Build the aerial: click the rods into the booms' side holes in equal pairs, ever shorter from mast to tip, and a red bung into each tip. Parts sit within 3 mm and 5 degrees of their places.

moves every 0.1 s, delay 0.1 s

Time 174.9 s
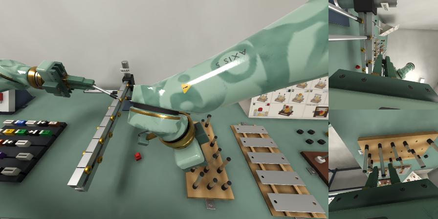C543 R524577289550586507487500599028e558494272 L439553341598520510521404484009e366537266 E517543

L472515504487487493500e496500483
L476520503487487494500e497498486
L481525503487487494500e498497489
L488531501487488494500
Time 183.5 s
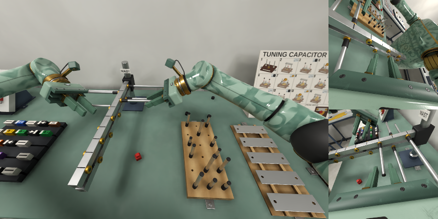C543 R484571339414551504504500600028e578550282 L441566320577539450476445420028e371540280 E517543

R522489499501499498500 L509492495502502500500
R526490499501499491500 L522485487505505499500
R526493500501498484500 L534480479508508497500
R524496500502498481500 L541480476511511496500
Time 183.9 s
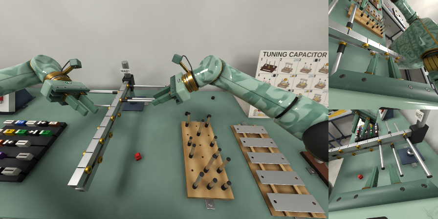C543 R490569339415553504504499600028e582546281 L443564318576540449475446420028e371540281 E517543

R524498501502498480500 L543484476513512497500
R525499501501499480500 L545489476514512497500
R526499500501499480500 L546492475514512498500e516495524
R527500499501498480500 L547496475515512499500e519494527
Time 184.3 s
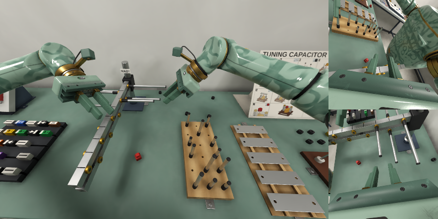C543 R500567340432574503501497600028e582533281 L461557309569546445460461417028e375540287 E517543

R528502498501498480500 L547501476515512500500e525494531
R528504495501499480500 L547505477515512501500
R527505492500499480500 L548508477515512501500
R522505492500499485500 L547512478515511502500
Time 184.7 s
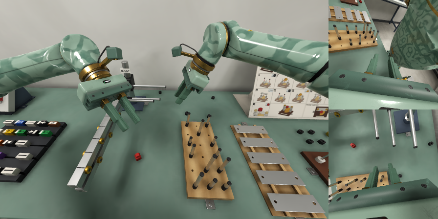C543 R513568339460592503497495600028e580522280 L483556297558559444443481420028e386537300 E517543

R514505493500500491500 L546516479515511503500
R507503495500500496500 L544519480515511504500
L542522479515511505500e557485526
L540524480514510506500
